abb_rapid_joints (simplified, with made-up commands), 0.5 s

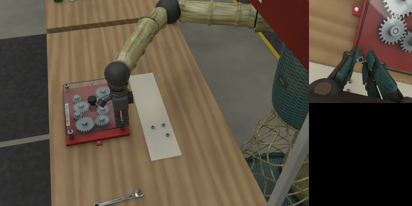R joints 87 29 94 88 88 92 60, 821 -49 77, 0 1 -100, -3 -100 -1, 20. Torso joints 626. Base. Camera 904 879 1090, -16 -69 -71, -98 22 0
MoveAbsJ [87.1,29.0,93.5,87.8,87.8,91.8,60.4], v10, fine, tool0;
g_MoveTo 19.8;
Set_torso [626.3];
Set_base [0.0,0.0,0.0];

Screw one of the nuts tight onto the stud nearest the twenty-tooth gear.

MoveAbsJ [87.4,28.9,92.9,87.6,88.3,91.6,2.8], v10, fine, tool0;
Set_torso [628.9];
